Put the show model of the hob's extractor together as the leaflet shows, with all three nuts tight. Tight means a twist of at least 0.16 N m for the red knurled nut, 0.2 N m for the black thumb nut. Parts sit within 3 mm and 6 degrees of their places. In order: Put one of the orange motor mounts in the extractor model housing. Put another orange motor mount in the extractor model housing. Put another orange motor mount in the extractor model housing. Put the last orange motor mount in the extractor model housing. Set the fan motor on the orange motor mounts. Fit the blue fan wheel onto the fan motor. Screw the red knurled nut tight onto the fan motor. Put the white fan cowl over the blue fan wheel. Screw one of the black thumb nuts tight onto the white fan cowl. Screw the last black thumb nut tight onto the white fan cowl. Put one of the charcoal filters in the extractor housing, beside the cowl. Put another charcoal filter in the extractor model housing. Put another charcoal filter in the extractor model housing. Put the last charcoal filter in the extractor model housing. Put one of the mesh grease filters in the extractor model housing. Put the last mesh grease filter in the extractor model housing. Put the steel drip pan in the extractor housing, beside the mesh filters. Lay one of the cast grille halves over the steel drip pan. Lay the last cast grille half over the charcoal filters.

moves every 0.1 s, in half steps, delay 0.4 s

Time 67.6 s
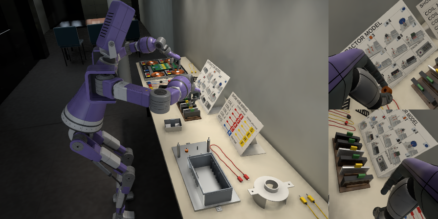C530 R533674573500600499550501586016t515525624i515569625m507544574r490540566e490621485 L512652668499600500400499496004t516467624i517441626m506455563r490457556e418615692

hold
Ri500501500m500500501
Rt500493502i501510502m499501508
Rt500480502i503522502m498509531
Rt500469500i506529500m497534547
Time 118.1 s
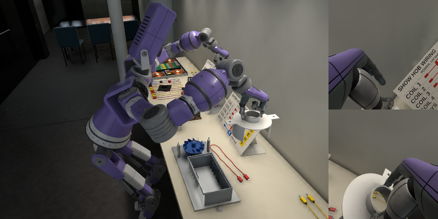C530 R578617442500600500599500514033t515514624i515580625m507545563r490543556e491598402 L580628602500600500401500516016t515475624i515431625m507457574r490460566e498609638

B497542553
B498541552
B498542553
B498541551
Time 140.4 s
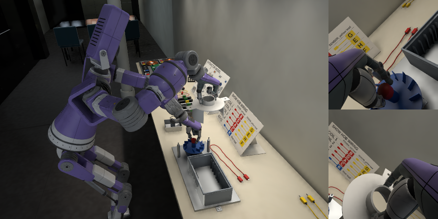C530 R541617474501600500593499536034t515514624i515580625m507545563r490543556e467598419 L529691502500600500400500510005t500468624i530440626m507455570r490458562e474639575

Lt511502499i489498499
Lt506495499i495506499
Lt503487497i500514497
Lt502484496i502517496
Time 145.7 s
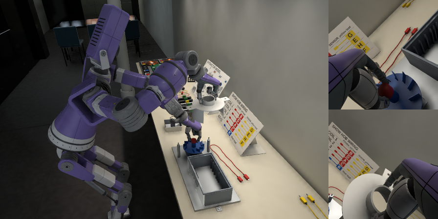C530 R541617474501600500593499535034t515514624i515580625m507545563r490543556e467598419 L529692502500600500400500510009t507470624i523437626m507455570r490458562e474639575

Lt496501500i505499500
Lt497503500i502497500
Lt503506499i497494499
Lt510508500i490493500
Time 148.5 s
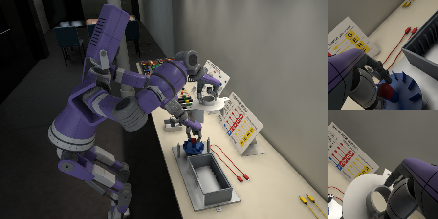C530 R541617474501600500593499536034t515514624i515580625m507545563r490543556e467598419 L529692502500600500400500510012t503472624i527435626m507455570r490458562e474639575

Lt498484497i502517496
hold
Lt497485496i503516495
Lt498484496i504516495
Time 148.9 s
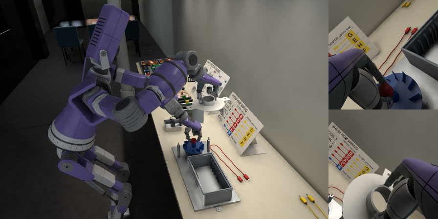C530 R541617474501600500593499536034t515514624i515580625m507545563r490543556e467598419 L529692502500600500400500510013t515473624i515434625m507455570r490458562e474639575

Lt498483496i504517495
Lt499482496i504517494
Lt500482496i503517494
Lt501481497i501518495
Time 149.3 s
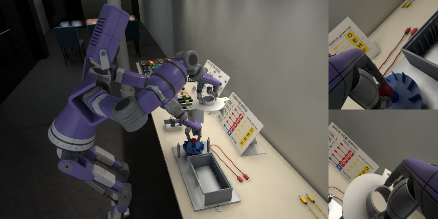C530 R541617473501600500593499535034t515514624i515580625m507545563r490543556e467598419 L529692502500600500400500510012t512472624i516435626m507455570r490458562e474639574

Li499517495
Lt497497500i503503500
Lt496500500i503500500
Lt496502500i504498500
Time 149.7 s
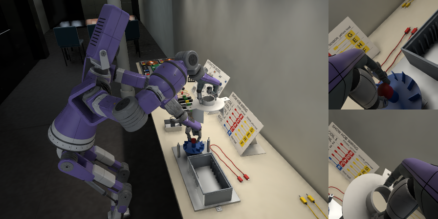C530 R541617474501600500593499535034t515514624i515580625m507545563r490543556e467598419 L529692502500600500400500510007t505469624i525438625m507455570r490458562e474639574

Lt498503500i501497500
L500500500t505506500i496494500
Lt511508500i489493500
Lt515507500i486494500
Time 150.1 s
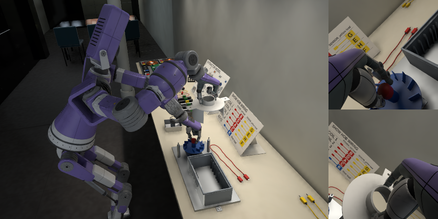C530 R541617474501600500593499536034t515514624i515580625m507545563r490543556e467598419 L529692502500600500400500510005t499467624i530440626m507455570r490458562e474639575

Lt511502499i489499499
Lt506494499i495506499
Lt503486497i500513497
Lt502483496i502516496
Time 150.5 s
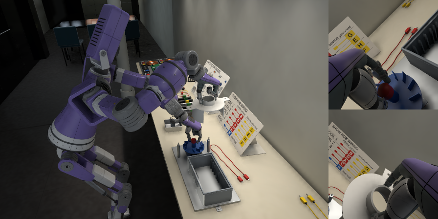C530 R541617474501600500593499536034t515514624i515580625m507545563r490543556e467598419 L529692502500600500400500510015t507474624i523433626m507455570r490458562e474639575

Lt498485497i502516496
Lt498485496i503516495
Lt498484496i504516495
Lt498483496i504517495
Lt499482496i504517495
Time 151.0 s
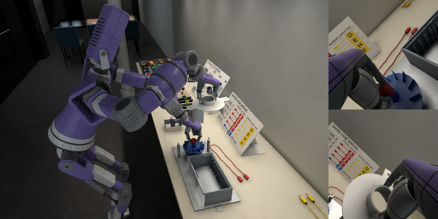C530 R541617474501600500593499536034t515514624i515580625m507545563r490543556e467598419 L529692502500600500400500510013t514472624i516435625m507455570r490458562e474639575

Lt500481497i503517495
Lt501481497i501518495
Li499517495
Lt504482497i497517495
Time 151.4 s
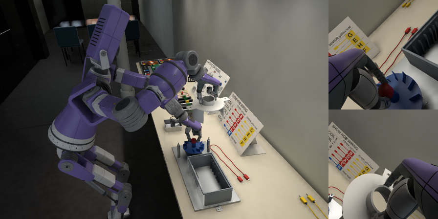C530 R541617474501600500593499535034t515514624i515580625m507545563r490543556e467598419 L529692502500600500400500510011t509472624i520436626m507455570r490458562e474639575

Lt498499500i503502500
Lt496502500i504499500
Lt497503500i503498499
Lt501505500i498495499
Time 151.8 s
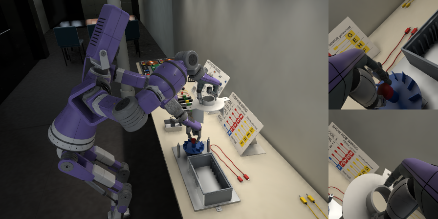C530 R541617473501600500593499535034t515514624i515580625m507545563r490543556e467598419 L529692502500600500400500510004t502467624i527440626m507455570r490458562e474639575

Lt509507500i492492500
Lt514507500i487492500
Lt514505500i488495500
Lt509498499i493503499
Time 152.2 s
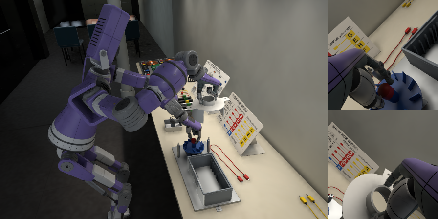C530 R541617474501600500593499536034t515514624i515580625m507545563r490543556e467598419 L529692502500600500400500510006t498469624i531439625m507455570r490458562e474639575

Lt504490498i498511498
Lt502484497i501517497
Lt498484496i502516496
hold
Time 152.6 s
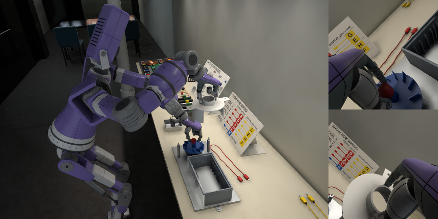C530 R541617474501600500593499536034t515514624i515580625m507545563r490543556e467598419 L529692502500600500400500510017t515475624i516432625m507455570r490458562e474639575

Lt497484496i503516495
Li504516495
Lt497483496i504517495
Lt498482496i504517495
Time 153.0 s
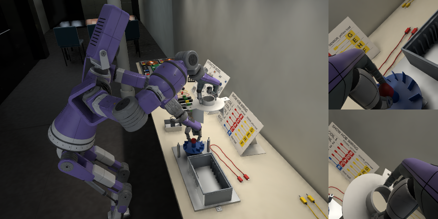C530 R541617474501600500593499535034t515514624i515580625m507545563r490543556e467598419 L529692502500600500400500510012t514472624i516435625m507455570r490458562e474639575

Lt499481497i502518495
Lt501481497i501518495
Lt503481497
Lt497497500i503503500
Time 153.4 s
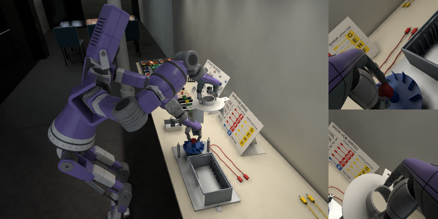C530 R541617474501600500593499536034t515514624i515580625m507545563r490543556e467598419 L529692502500600500400500510011t509472624i521436626m507455570r490458562e474639575

Lt496500500i503500500
Lt496502500i504498500
Lt499503499i500497499
Lt506506500i495494500
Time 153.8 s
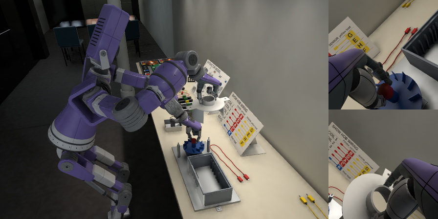C530 R541617474501600500593499536034t515514624i515580625m507545563r490543556e467598419 L529692502500600500400500510004t502467624i528441626m507455570r490458562e474639575

Lt512508500i488492500
Lt515507500i486494500
Lt511501499i490500499
Lt506493498i496508498
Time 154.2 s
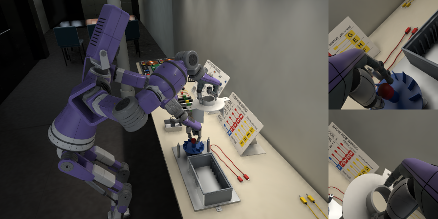C530 R541617474501600500593499536034t515514624i515580625m507545563r490543556e467598419 L529692502500600500400500510008t499469624i530438625m507455570r490458562e474639575

Lt502485497i500515497
Lt501484497i502516497
Lt498485497i503516496
hold
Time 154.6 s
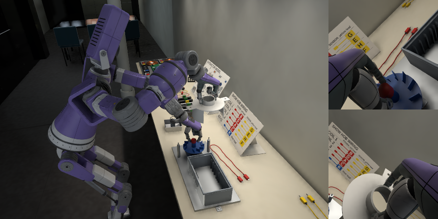C530 R541617474501600500593499536034t515514624i515580625m507545563r490543556e467598419 L529692502500600500400500510016t515475624i516433625m507455570r490458562e474639575

Lt498484496i504516495
Lt497483496i504516495
Lt497482496i504517495
Lt499481497i503517495
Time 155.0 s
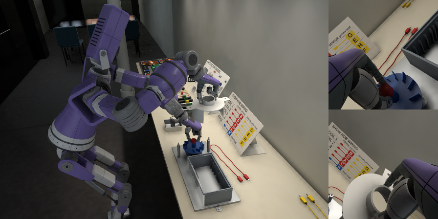C530 R541617474501600500593499536034t515514624i515580625m507545563r490543556e467598419 L529692502500600500400500510012t513472624i516435626m507455570r490458562e474639575

Lt500481497i501518495
Li499518495
Lt504482497
Lt497499500i503501499
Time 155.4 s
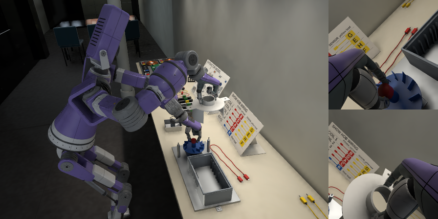C530 R541617474501600500593499535034t515514624i515580625m507545563r490543556e467598419 L529692502500600500400500510010t507471624i522437626m507455570r490458562e474639575

Lt496501500i504499499
Lt498503500i503497500
Lt503505500i498495500
Lt510508500i491493500
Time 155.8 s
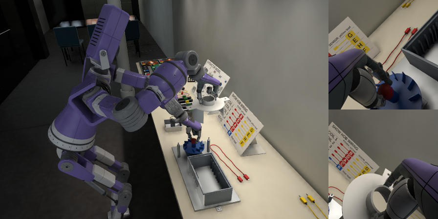C530 R541617473501600500593499535034t515514624i515580625m507545563r490543556e467598419 L529692502500600500400500510004t501467624i528441626m507455570r490458562e474639575

Lt514507500i486493500
Lt513504500i488497500
Lt507496499i493504499
Lt504488497i499513497
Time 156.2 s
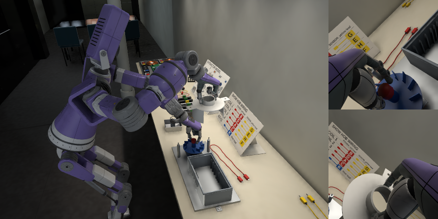C530 R541617474501600500593499536034t515514624i515580625m507545563r490543556e467598419 L529692502500600500400500510010t501471624i529436626m507455570r490458562e474639575

Lt502483496i502517496
Lt498485496i502516496
Li503515496
Lt497484496i503516495
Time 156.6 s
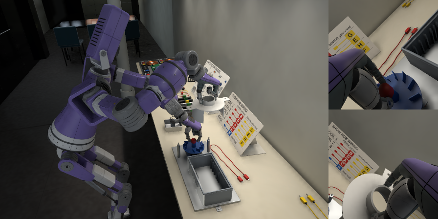C530 R541617474501600500593499536034t515514624i515580625m507545563r490543556e467598419 L529692502500600500400500510014t515474624i515434625m507456570r490458562e474639575

Li504516495
Lt498483496i504516495
Lt499482496i504517495
Lt499481497i502517495
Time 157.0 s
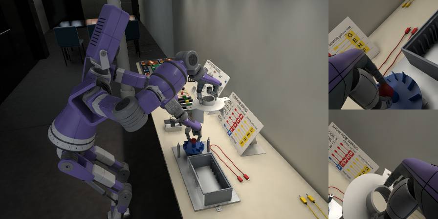C530 R541617473501600500593499535034t515514624i515580625m507545563r490543556e467598419 L529692502500600500400500510012t513472624i516436625m507455570r490458562e474639575

Lt501481497i500517495
Li498517495
Lt497497500i503503500
Lt496501500i505500500
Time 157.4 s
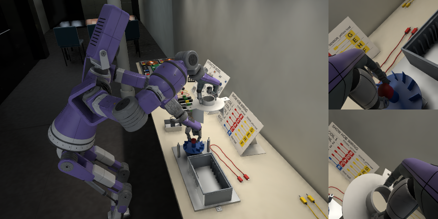C530 R541617474501600500593499536034t515514624i515580625m507545563r490543556e467598419 L529692502500600500400500510009t506470624i524438626m507455570r490458562e474639575

Lt496502500i504498500
L500502500t500504500i500496500
Lt507507500i493493500
Lt513507500i487493500
